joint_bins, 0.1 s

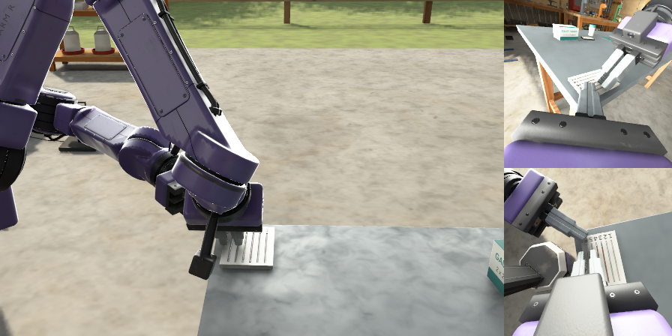R joints 154 5 -66 127 89 -89 -123, 322 -449 24, 46 44 -77, 69 -72 0, 10. L joints 71 -18 90 74 45 18 17, 353 -408 22, 7 -97 -23, -100 -7 0, 0. Torso joints 597. Camera -102 -956 411, 62 68 -40, 74 -68 -1

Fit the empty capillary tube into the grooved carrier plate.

128 128 128 128 128 128 128 28 128 128 128 128 128 128 128 0 128
